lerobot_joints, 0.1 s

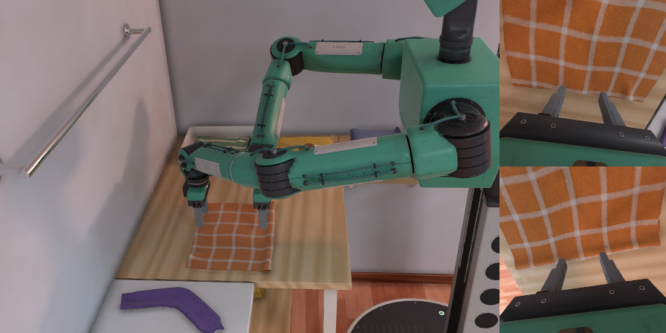R joints 91 13 -119 95 88 -62 82, 534 -7 848, 0 0 -100, 0 -100 0, 58. L joints 79 1 -101 47 89 -74 -133, 724 -13 847, 0 0 -100, 0 100 0, 58. Torso joints 677. Base. Camera 390 1287 1807, 12 -85 -51, -99 -10 -6
{"right_j1.pos": 91.1, "right_j2.pos": 13.3, "right_j3.pos": -118.7, "right_j4.pos": 95.1, "right_j5.pos": 88.1, "right_j6.pos": -61.7, "right_j7.pos": 81.9, "right_grip.pos": 53, "left_j1.pos": 79.0, "left_j2.pos": 0.9, "left_j3.pos": -100.6, "left_j4.pos": 47.1, "left_j5.pos": 88.8, "left_j6.pos": -74.5, "left_j7.pos": -132.6, "left_grip.pos": 53, "t1.pos": 677.5, "forward.pos": 0.0, "left.pos": 0.0, "turn_left.pos": 0.0}

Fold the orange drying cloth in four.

{"right_j1.pos": 88.8, "right_j2.pos": 12.8, "right_j3.pos": -119.9, "right_j4.pos": 93.7, "right_j5.pos": 86.1, "right_j6.pos": -60.1, "right_j7.pos": 82.2, "right_grip.pos": 53, "left_j1.pos": 77.0, "left_j2.pos": -0.6, "left_j3.pos": -101.6, "left_j4.pos": 43.3, "left_j5.pos": 88.9, "left_j6.pos": -72.5, "left_j7.pos": -134.7, "left_grip.pos": 53, "t1.pos": 675.9, "forward.pos": 0.1, "left.pos": 0.0, "turn_left.pos": 0.0}
